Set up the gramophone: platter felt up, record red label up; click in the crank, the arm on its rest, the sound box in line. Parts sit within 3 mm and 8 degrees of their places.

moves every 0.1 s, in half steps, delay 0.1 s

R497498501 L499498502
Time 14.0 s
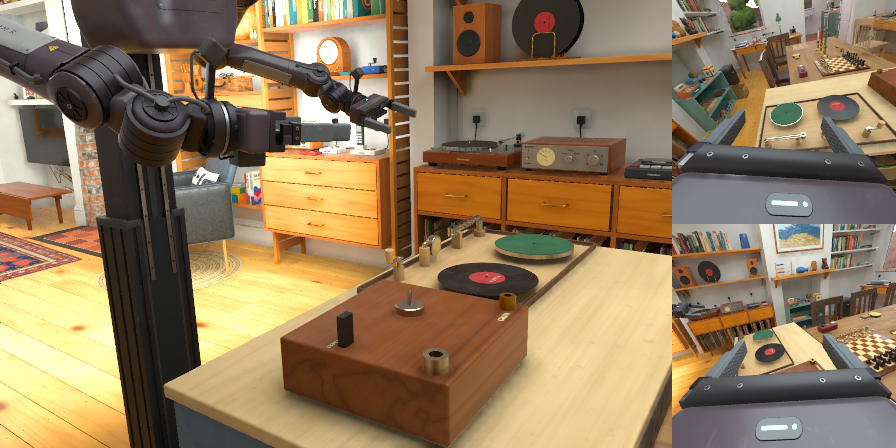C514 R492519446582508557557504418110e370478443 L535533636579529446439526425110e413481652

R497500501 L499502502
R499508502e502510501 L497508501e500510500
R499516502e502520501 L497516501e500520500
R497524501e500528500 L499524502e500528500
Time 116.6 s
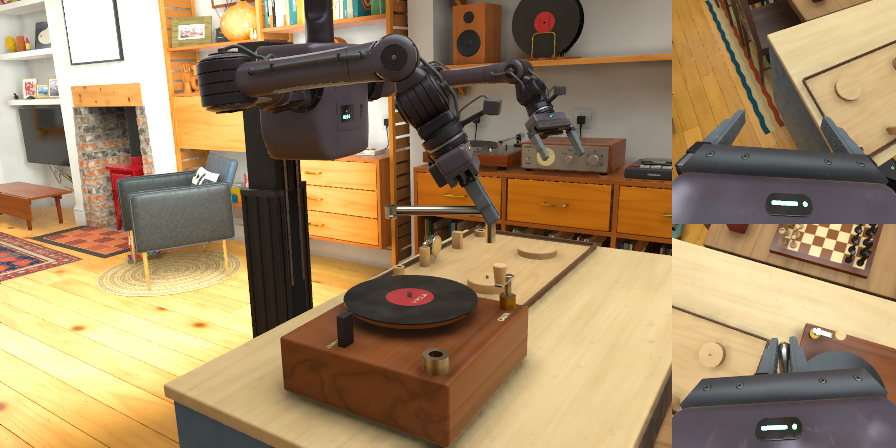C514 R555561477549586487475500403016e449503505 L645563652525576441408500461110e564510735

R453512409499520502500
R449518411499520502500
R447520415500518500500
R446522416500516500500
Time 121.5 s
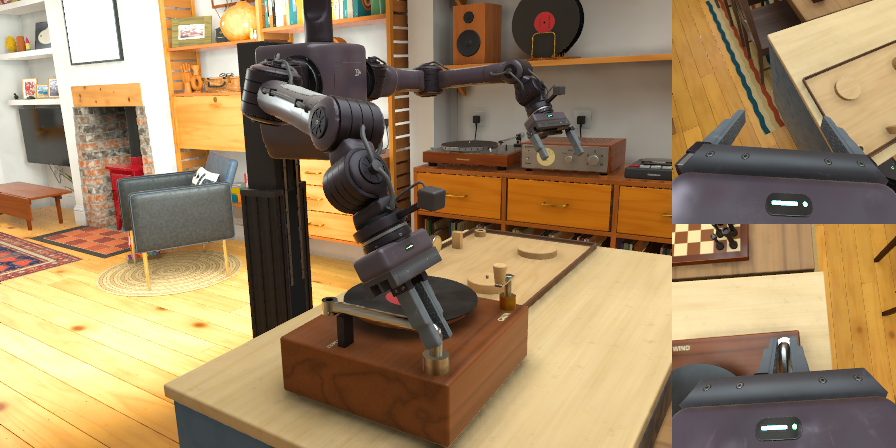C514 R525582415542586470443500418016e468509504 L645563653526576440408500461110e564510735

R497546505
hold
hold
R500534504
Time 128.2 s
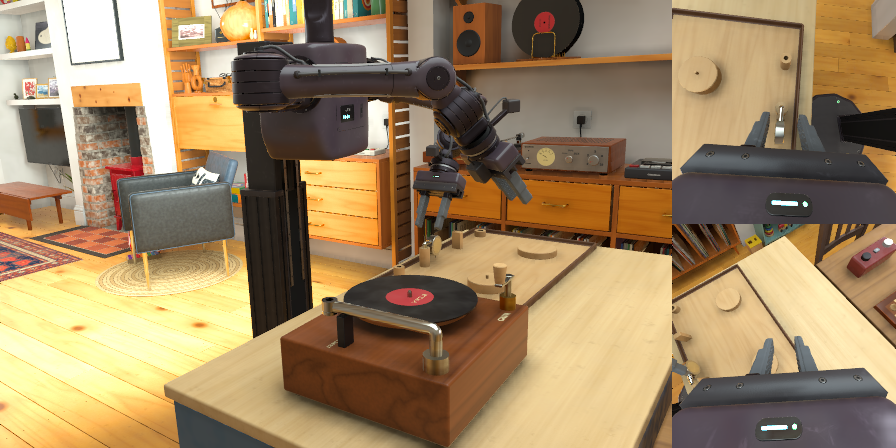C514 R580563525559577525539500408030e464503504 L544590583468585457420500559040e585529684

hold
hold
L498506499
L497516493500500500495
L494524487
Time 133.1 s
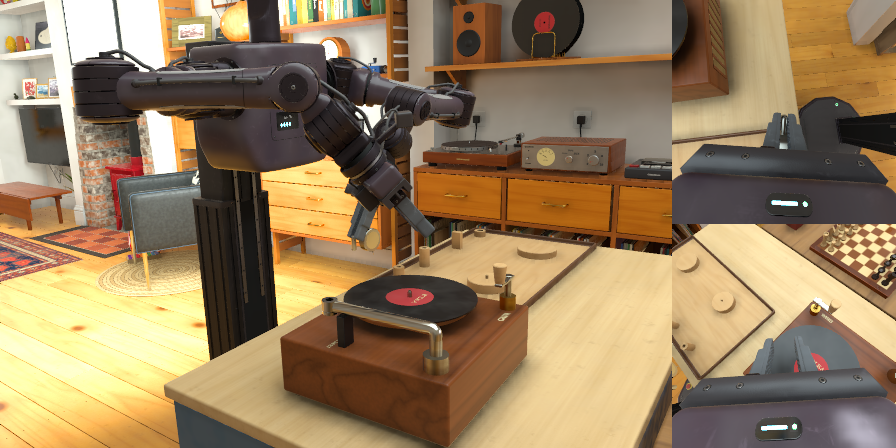C514 R525563473563577513520500402030e411504477 L498582533460585465434500575009e565525624

B494471480
B497482487
B499492494
B501494495
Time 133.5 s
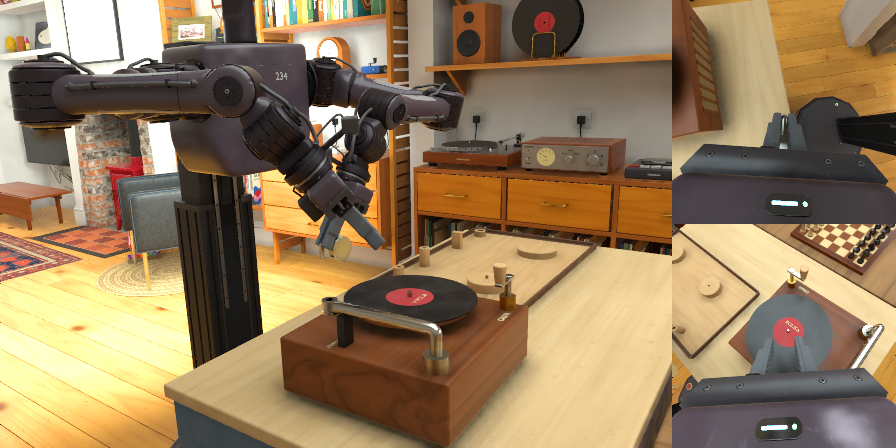C514 R509563461564577510515500401030e393504470 L485582522459585468439500579009e556525608

B502485490
B503473482
B503462475
B503454469
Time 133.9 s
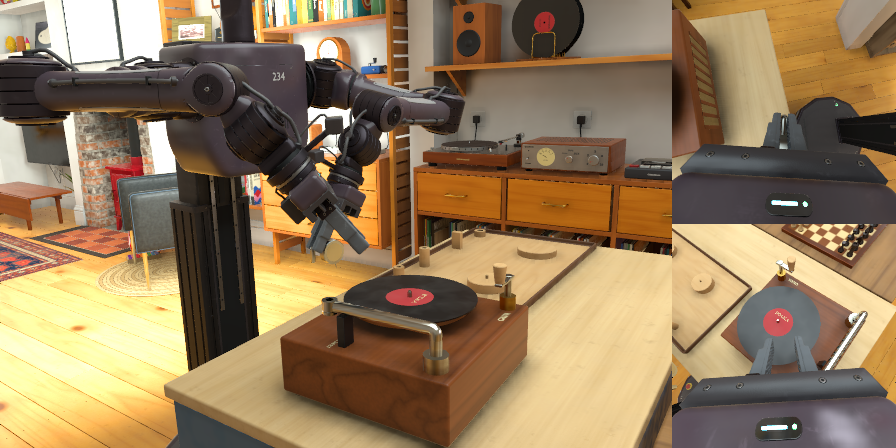C514 R501562453563577506511500401030e385504467 L479582515457584469442500581009e552525599

B503448465
B504446464
B504446464
B503449465
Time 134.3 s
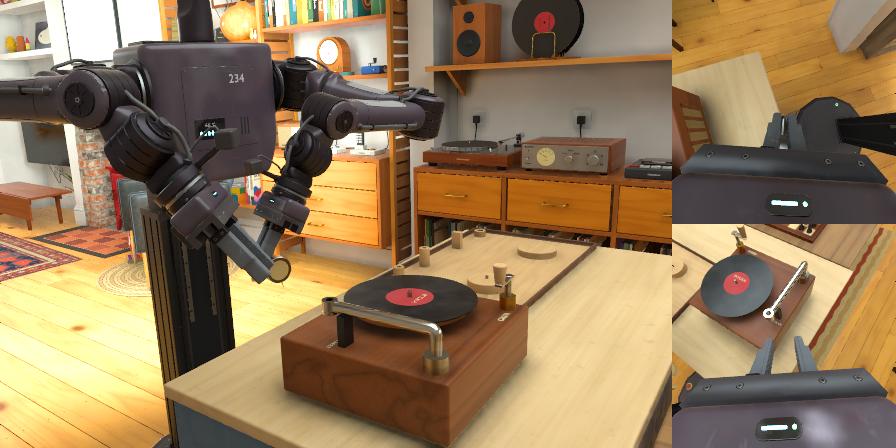C514 R468563427564577500500500400030e357504455 L454582492454585474451500587009e537525569

B503454468
B503461473
B502469479
B501480486
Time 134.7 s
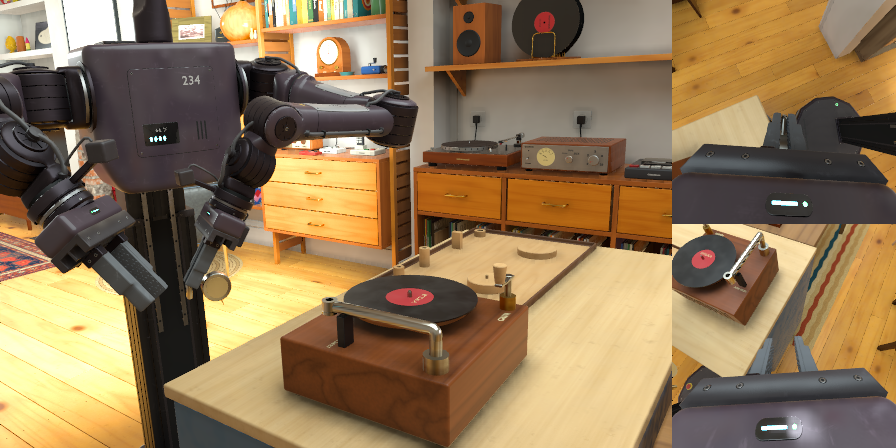C514 R440563410564577494490500400030e331504447 L432582475452585479459500591009e521525543

B501491494
hold
hold
hold
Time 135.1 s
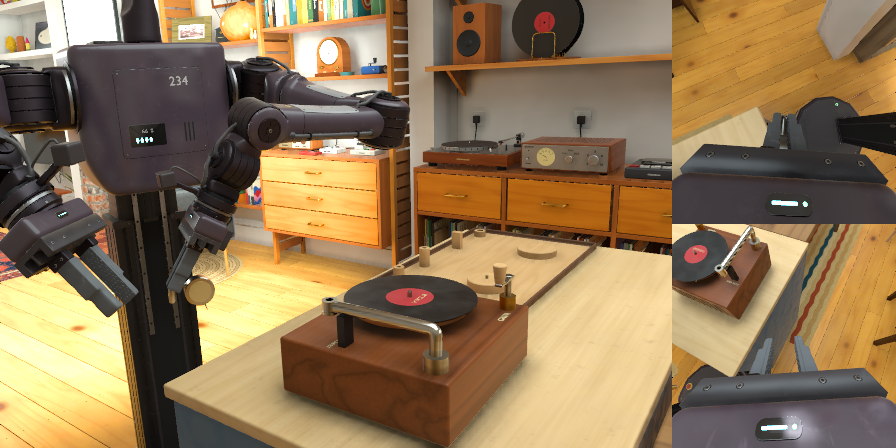C514 R435563407564577493489500401030e324504446 L428582473451585479461500592009e517525537

hold
hold
hold
hold
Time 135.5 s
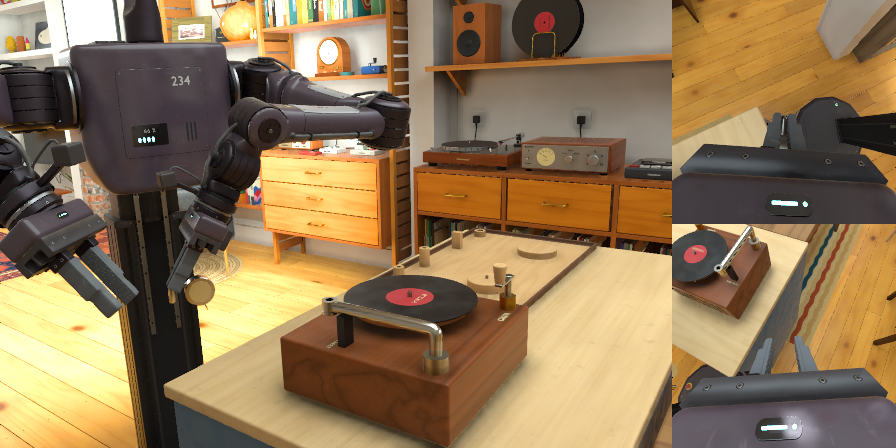C514 R435563407564577493489500401030e324504446 L427582472451585479461500592009e516525536

hold
R501498503 L507496500500494500500
L514494492500486500500
L526492485500474500500
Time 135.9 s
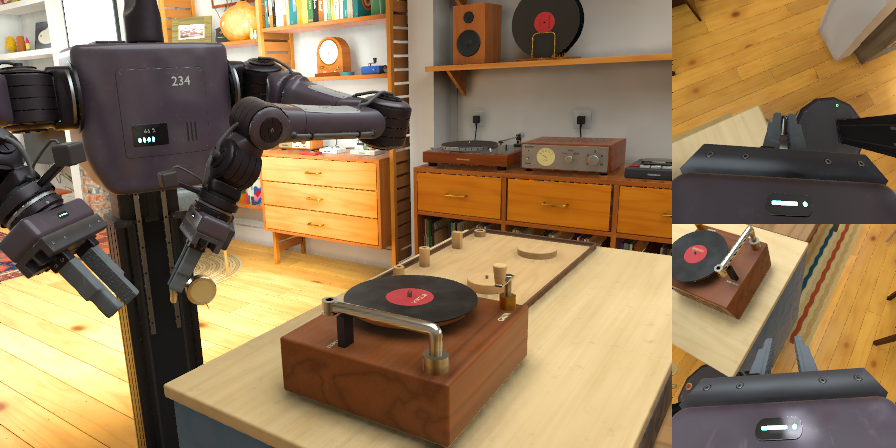C514 R435563407564577493489500401030e323504446 L429582472452585478458500591009e517525536

L536488480500464500500
L547486475500454500500
L554484470501448498500
L556484471499444497500
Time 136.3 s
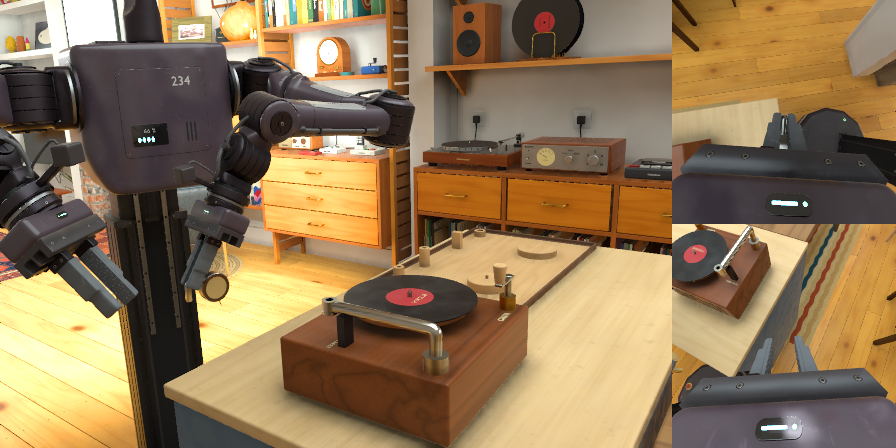C514 R435563407564577493489500401030e323504446 L437579466461585465433499574009e519524540

L553484472498444499500
L552486474500446500500
L553486476500446500500
L552486478501444498500
